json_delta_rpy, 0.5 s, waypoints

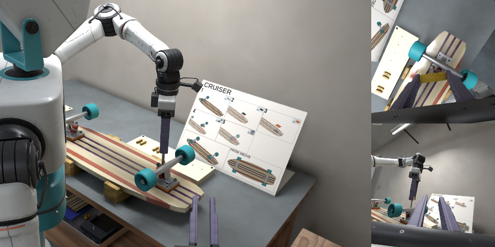R 449 -179 190, 28 88 37, 95 -30 0, 30. L 427 114 191, 0 0 -100, -28 -96 0, 68. Base. Camera 151 -827 748, 30 84 -44, 95 -30 8

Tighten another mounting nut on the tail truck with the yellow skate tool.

{"right": {"position": {"x": 0.0, "y": 0.2, "z": 0.1}, "rotation": {"roll": 0.1, "pitch": -0.1, "yaw": 0.0}}, "left": {"rotation": {"roll": 0.1, "pitch": 0.0, "yaw": -62.3}, "grip": 0.45}, "base": {"forward": -0.1, "left": 0.0, "turn_left": 0.0}}
